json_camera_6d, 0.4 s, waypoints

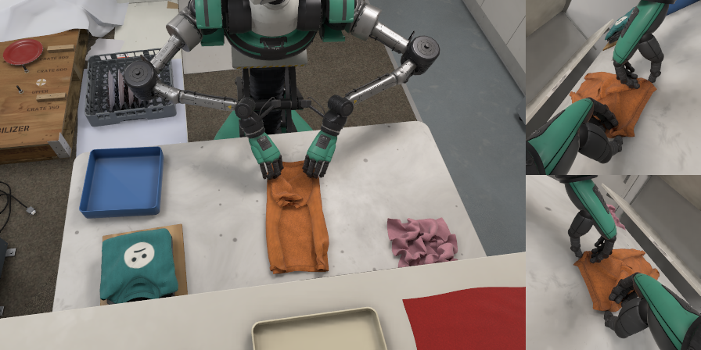R 26 -24 1289, 2 58 81, 59 65 -48, 22, tips 16 32 122, 21 68 124, 4 71 124, -12 69 121, -28 71 110. L 158 -26 1292, -5 59 81, 48 -69 53, 20, tips 16 -33 122, 21 -67 124, 4 -69 124, -12 -68 122, -28 -70 109. Base. Camera 1093, 2 -53 -85
{"right": {"position": [0.026, -0.024, 1.289], "rotation": [0.809, -0.488, 0.327, 0.587, 0.650, -0.482], "gripper": 0.022, "thumb": [0.016, 0.032, 0.122], "index": [0.021, 0.068, 0.124], "middle": [0.004, 0.071, 0.124], "ring": [-0.012, 0.069, 0.121], "little": [-0.028, 0.071, 0.110]}, "left": {"position": [0.158, -0.026, 1.292], "rotation": [-0.873, -0.417, 0.252, 0.485, -0.692, 0.535], "gripper": 0.020, "thumb": [0.016, -0.033, 0.122], "index": [0.021, -0.067, 0.124], "middle": [0.004, -0.069, 0.124], "ring": [-0.012, -0.068, 0.122], "little": [-0.028, -0.070, 0.109]}, "base": [0.000, 0.000, 0.000]}

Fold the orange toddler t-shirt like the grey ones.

{"right": {"position": [0.028, -0.022, 1.290], "rotation": [0.809, -0.489, 0.327, 0.588, 0.650, -0.482], "gripper": 0.000, "thumb": [0.018, 0.055, 0.114], "index": [0.020, 0.053, 0.121], "middle": [0.004, 0.062, 0.122], "ring": [-0.012, 0.064, 0.121], "little": [-0.028, 0.066, 0.110]}, "left": {"position": [0.157, -0.023, 1.293], "rotation": [-0.874, -0.417, 0.251, 0.484, -0.693, 0.534], "gripper": 0.000, "thumb": [0.017, -0.050, 0.117], "index": [0.021, -0.053, 0.121], "middle": [0.004, -0.060, 0.123], "ring": [-0.012, -0.062, 0.121], "little": [-0.028, -0.064, 0.109]}, "base": [0.000, 0.000, 0.000]}
